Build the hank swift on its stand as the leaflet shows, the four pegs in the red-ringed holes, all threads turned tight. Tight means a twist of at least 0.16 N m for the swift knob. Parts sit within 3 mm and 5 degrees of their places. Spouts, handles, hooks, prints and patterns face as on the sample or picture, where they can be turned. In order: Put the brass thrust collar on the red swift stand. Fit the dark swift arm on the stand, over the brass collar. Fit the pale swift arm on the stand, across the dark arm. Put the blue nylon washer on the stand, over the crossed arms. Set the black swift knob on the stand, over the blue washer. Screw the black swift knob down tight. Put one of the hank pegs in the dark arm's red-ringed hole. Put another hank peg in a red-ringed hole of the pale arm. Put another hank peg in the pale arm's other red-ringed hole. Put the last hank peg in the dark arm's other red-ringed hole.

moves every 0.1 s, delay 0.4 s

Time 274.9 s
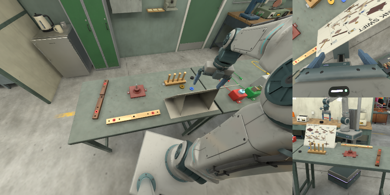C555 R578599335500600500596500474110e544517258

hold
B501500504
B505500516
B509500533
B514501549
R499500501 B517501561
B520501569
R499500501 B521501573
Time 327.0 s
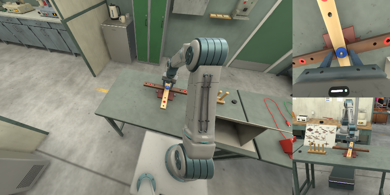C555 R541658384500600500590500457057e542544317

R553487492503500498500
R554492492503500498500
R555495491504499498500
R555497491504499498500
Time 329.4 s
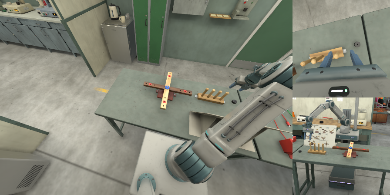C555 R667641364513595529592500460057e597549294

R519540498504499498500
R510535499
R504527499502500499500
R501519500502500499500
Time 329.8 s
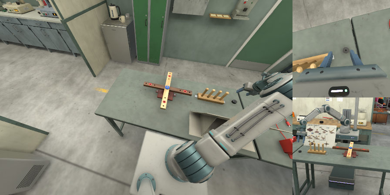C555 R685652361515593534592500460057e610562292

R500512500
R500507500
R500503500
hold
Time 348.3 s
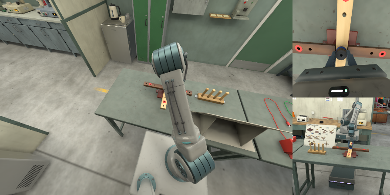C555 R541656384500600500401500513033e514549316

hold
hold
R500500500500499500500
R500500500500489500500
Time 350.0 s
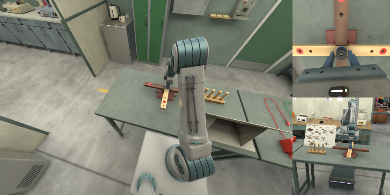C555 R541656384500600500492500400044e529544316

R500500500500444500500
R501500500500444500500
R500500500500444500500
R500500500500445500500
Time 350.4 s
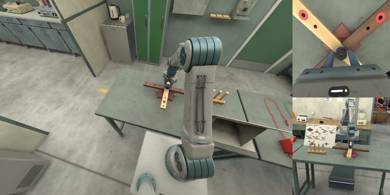C555 R541656384500600500567500426044e537543316

R500500499500445500500
R500500499500444500500
R500500500500444500500
R500500500500444500500
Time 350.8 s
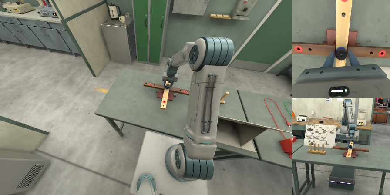C555 R542656384500600500600500498044e544543315

R500500500500444500500
R500500500500444500500
R500500500500444500500
R500500500500444500500
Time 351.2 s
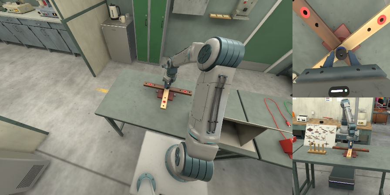C555 R542656384500600500571500571044e552544316

R500500500500444500500
R500499500500444500500
R500500500500444500500
R500500500500445500500
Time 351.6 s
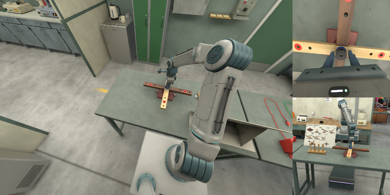C555 R542656384500600500497500600044e560546316

R500501500500445500500
R500500500500445500500
R500500500500453500500
R501500500500464500500
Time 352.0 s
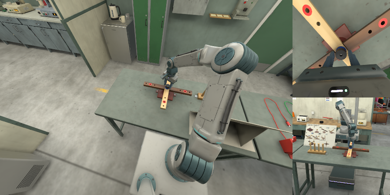C555 R542656384501600500425501566044e568549316

R500500500500479500500
hold
hold
hold
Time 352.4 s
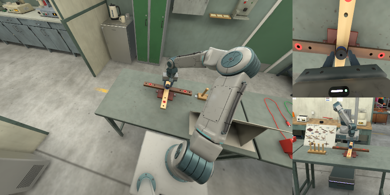C555 R542656384501600500400501500044e575553317

R500500500500500500460
R500500499500500500460
R500500499500500500460
R500500499500500500490
R500500499500500500490
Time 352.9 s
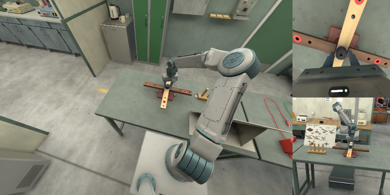C555 R542656384501600500401501488044e577554317

R500500499500500500490
R500500499500505500500
R500500499500518500500
R500500499500532500500
R500500499500545500500
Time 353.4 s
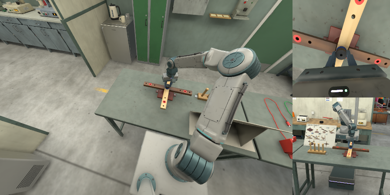C555 R542656384501600500401501488033e577554317

R500500499500553500500
R500500499500556500500
R499500499500557500500
R499500500500557500500
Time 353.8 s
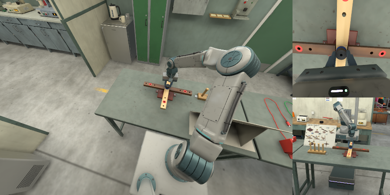C555 R542656384501600500402501520033e574552316

R499500500500557500500
R499500500500557500500
R499500500500556500500
R499500500500556500500
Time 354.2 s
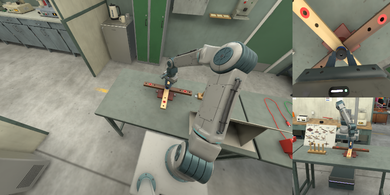C555 R542656384501600500446501584033e567548316

R499500500500556500500
R499500500500556500500
R500500500500556500500
R500500500500556500500
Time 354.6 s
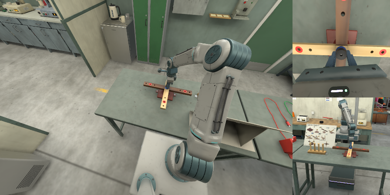C555 R542656384500600499524500597033e559545316

R500500500500556500500e484498500
R500500501500556499500
R500500501500556500500
R500500501500556500500
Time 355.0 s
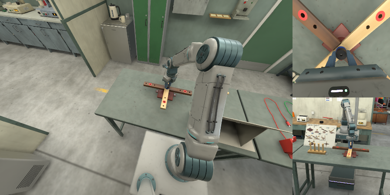C555 R542656384500600500587500549033e551544316

R500500501500556499500
R500500501500556500500
R500500500500556500500
R500500500500556499500
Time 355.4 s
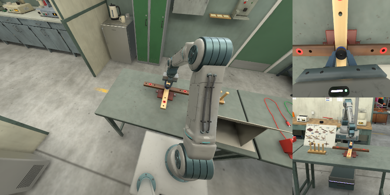C555 R542656384500600500596500470033e544543316

R500500500500556500500
R500500500500556500500
R500500500500556500500
R500500500500556500500
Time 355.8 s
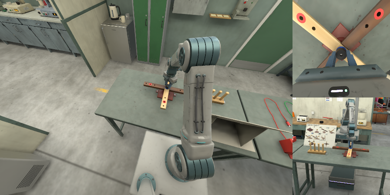C555 R541656384500600500544500410033e536543316

R500500500500556500500
R500500500500556500500
R500500500500556500500
R500500500500556500500
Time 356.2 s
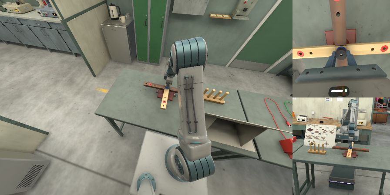C555 R541656384500600500465500406033e528544316

R500500500500552500500
R500500500500542500500
R500500500500528500500
R500500500500514500500
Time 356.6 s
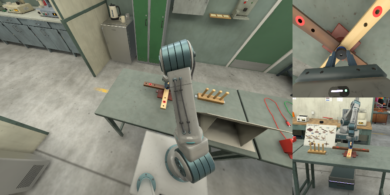C555 R541656384500600500408500461033e520546316

hold
hold
R500500500500499500511
hold
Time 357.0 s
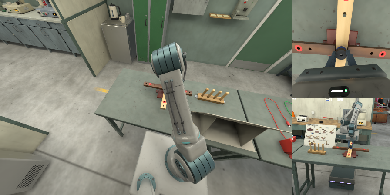C555 R541656384500600500401500513033e514549316

hold
hold
hold
R500499499500490500500
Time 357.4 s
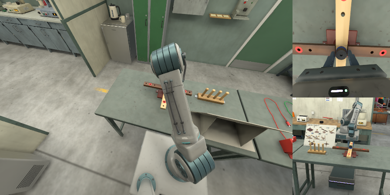C555 R541656384500600500401500514044e513549316

R500500499500476500500
R500500500500463500500
R500500500500453500500
R500499500500448500500
R501500500500446500500
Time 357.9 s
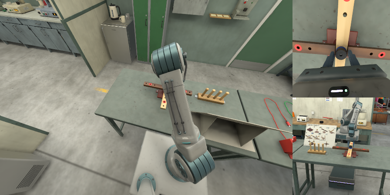C555 R541656384500600500400500504044e514549316

R501500500500446500500
R500500500500447500500
R500500499499447500500
R500500499499447500500
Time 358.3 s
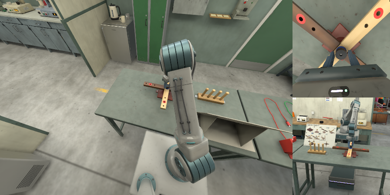C555 R541656384500600500420500440044e520546316

R500499500500446500500
R500499500500446501500
R500500500500447500500
R500501500500447500500
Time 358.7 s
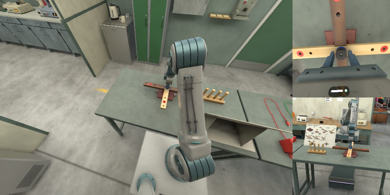C555 R541656384500600500485500401044e528544316

R500500500500446500500
R500500500500446500500
R500500500500447500500
R500500500499447500500
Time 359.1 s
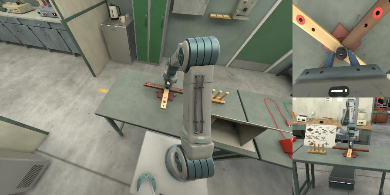C555 R541656384500600500559500419044e535543315

R500500499499447500500
R500500500500447500500
R500500500500446500500
R500500500500446500500
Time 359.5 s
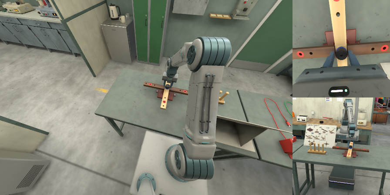C555 R541656384500600500599500483044e543543316

R500500500500447500500
R500500500500447500500
R500500500500447500500
R501500500500447500500
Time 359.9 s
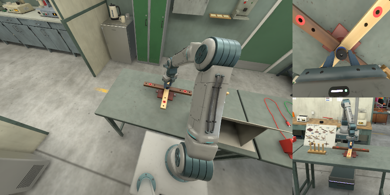C555 R541656384500600500582500558044e550544316

R501500499500446500500
R500500499500446500500
R500500500500447500500
R500500500500447500500
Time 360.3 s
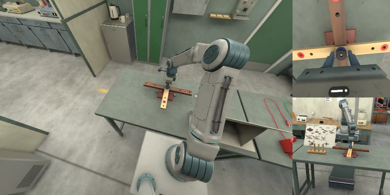C555 R542656384501600500518500598044e557545316

R500500500500447500500
R500500500500447500500e522512501
R500500500500455500500
R501500500500466500500
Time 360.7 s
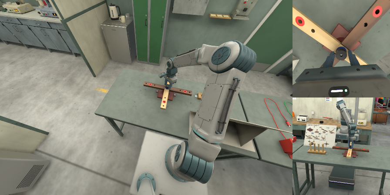C555 R542656384501600500444500583044e565548316

R500500500500481500500
R499500500499493500500
hold
R500500500500500501500
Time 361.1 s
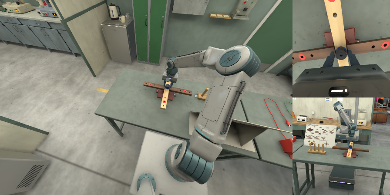C555 R542656384501600500404501528044e573552316

hold
hold
R499500500500500500460
R499500500500500500460
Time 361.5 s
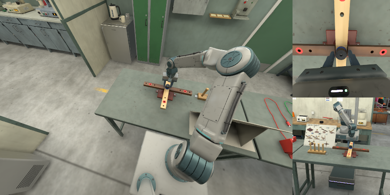C555 R542656384501600499401501516044e575553317

R500500500500500500466
hold
hold
hold
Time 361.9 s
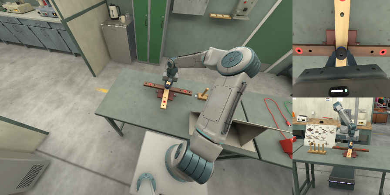C555 R542656384500600500401500516033e575553317

R500500500500501500500
R500500500500511500500
R500500500500524500500
R500500500500538499500
R499500500500548499500
R499500500500553500500
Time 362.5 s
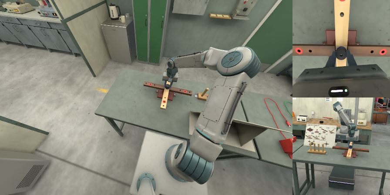C555 R542656384500600500402500518033e575553317

R500500500500554500500
R500500500500554500500
R500500500500554500500
R500500500500554500500
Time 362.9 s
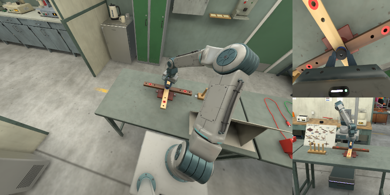C555 R542656384500600500428500569033e570550316

R499500500499554500500
R499500500499554500500
R499500500500555500500
R499500500500555500500
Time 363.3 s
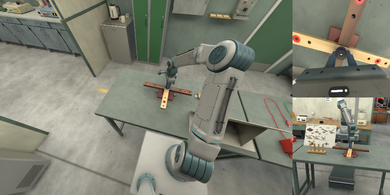C555 R542656384500600500498500600033e562546316

R500500500500554500500
R500500500500554500500
R500500500500554500500
R500500500500554500500
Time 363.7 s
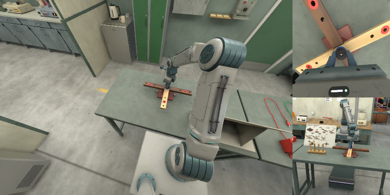C555 R542656384501600500570499572033e554544316

R499500500500554501500
R499500500500555501500
R500500500500555500500
R500500500500554500500
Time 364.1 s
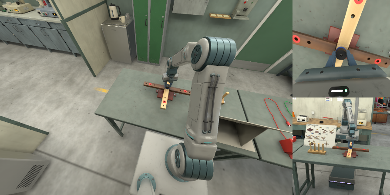C555 R542656384501600500600499502033e546543316

R500500500501554501500
R500500500501554500500
R500500500500554500500
R500500500501554500500
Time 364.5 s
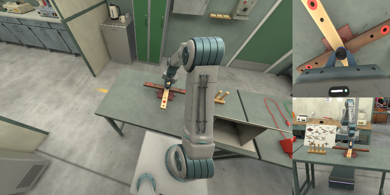C555 R541656384501600500571499430033e538543316

R500500500501555500500
R500500500501555500500
R500500500501554500500
R500500500501554500500
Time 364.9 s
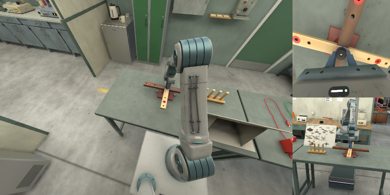C555 R541656384500600500501500400033e531544316

R500500500501554500500
R500500500500554500500
R500500500500554500500
R500500500500546499500
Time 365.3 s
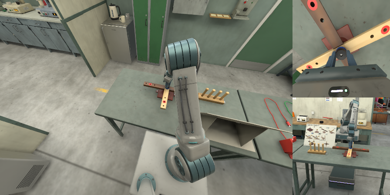C555 R541656384500600500430500429033e523545316

R500500500500534499500
R500500500500519500500
R500500500500508499500
hold
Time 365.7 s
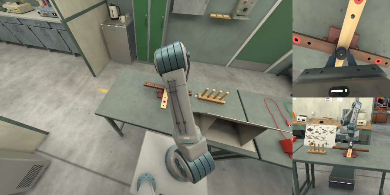C555 R541656384499600500400499498033e516548316

hold
R500500500500499500511
hold
R500499500500499499500
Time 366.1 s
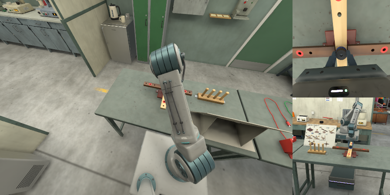C555 R541656384499600500403499523033e512550317

R500499500500489499500
R500500500500475500500
R501500500500461500500
R501500500500451500500
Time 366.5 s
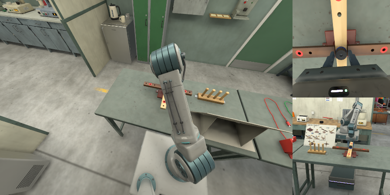C555 R541656384499600500403499522044e513550317

R500500499500445500500
R500500500500443500500
R500500500500443500500
R500500500500444500500
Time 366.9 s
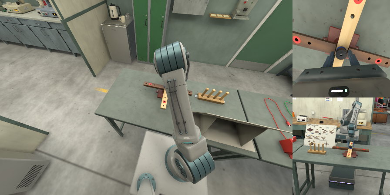C555 R541656384500600500402500481044e516548316

R500500500500444500500
R500500499500444501500
R500499500500443501500
R501499500500443500500
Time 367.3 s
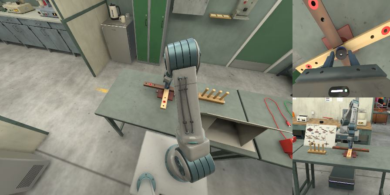C555 R541656384500600500447500415044e523545316

R500500500500444500500
R500501499500444500500
R500500500500444500500
R500500500500444500500
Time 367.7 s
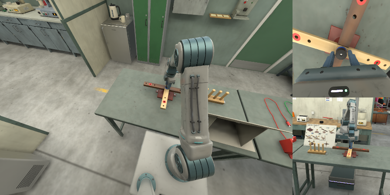C555 R541656384500600500526500403044e532543316

R500500500500443500500
R500500499500443500500
R501500499500444500500
R500500500500444500500
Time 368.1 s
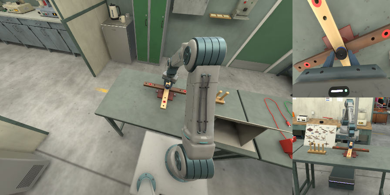C555 R541656384500600500588500453044e539543316

R500500500500444499500
R500500500500444499500
R500500500500443500500
R500500500500443500500
